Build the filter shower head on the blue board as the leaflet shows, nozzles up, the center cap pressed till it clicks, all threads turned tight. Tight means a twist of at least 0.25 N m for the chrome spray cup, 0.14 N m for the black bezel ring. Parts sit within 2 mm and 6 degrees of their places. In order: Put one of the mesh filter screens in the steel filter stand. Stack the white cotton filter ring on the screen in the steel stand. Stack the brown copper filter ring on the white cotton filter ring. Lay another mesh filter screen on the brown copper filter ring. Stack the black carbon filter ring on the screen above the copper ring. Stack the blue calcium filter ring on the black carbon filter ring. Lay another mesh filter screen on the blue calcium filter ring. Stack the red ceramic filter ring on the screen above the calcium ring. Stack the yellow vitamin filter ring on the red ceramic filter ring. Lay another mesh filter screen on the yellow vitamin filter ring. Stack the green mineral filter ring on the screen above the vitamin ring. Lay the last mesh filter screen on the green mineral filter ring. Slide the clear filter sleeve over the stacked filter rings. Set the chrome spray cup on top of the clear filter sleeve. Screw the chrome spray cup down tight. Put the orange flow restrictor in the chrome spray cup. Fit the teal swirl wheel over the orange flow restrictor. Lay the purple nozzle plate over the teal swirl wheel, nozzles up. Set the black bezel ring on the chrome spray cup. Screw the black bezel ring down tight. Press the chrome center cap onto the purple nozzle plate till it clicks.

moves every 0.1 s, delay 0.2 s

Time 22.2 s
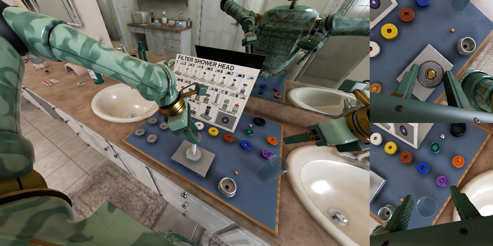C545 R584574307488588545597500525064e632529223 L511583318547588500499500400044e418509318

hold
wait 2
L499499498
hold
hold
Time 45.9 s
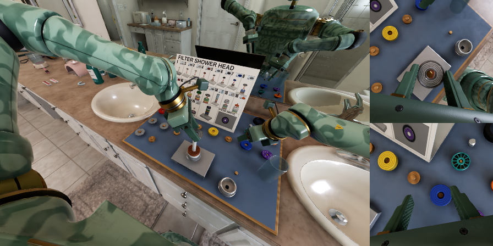C545 R568606331488588545597500526064e619544251 L512579318547588499500500400044e418507317

hold
hold
hold
hold
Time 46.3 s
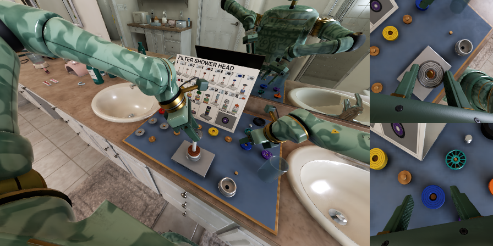C545 R570609332488588545597500526064e620546250 L512579318547588499500499400044e418507317

L499504500
L499507500
L499510500
L499511499
L499508499
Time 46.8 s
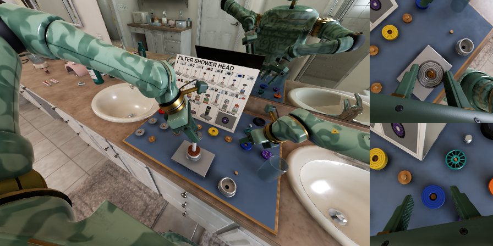C545 R570609332488588545597500526064e620545250 L511582318547588499500499400044e418508318

hold
hold
hold
L500510500
L501521499
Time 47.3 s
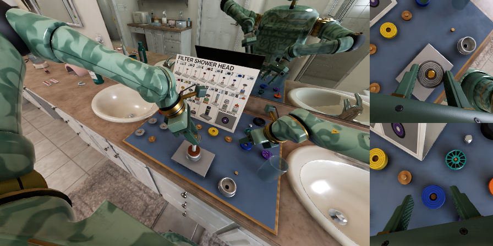C545 R570609332488588545597500526064e620545250 L511584318547588499500500400044e418509318

L500531499
L500533499
L500528499
L500520499
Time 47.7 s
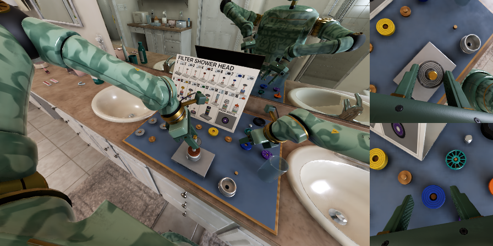C545 R570609332488588545597500526064e620545250 L511596318547588500500500400044e422514322

L500510499
hold
hold
L500500499500500500520
